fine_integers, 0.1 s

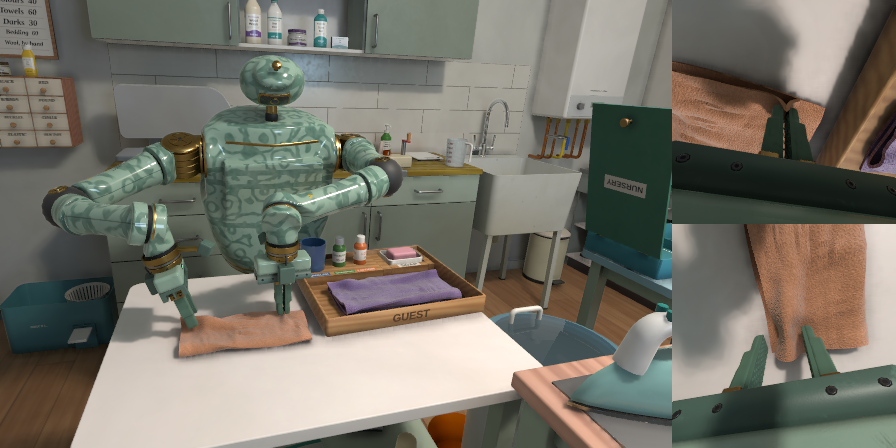R 520 -240 35, -1 30 -95, 100 1 0, 40. L 525 -53 27, 0 1 -100, -2 100 1, 4. Base. Camera 1315 -214 495, -89 31 -32, 32 95 4
52046,-24029,3535,-20441,-20689,-3079,4000,52503,-5312,2729,329,-31410,-89,405,0,0,0

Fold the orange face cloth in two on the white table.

51563,-24070,4113,-20422,-20703,-3069,3998,52550,-5141,2121,326,-31474,-11,1504,-2,5,4
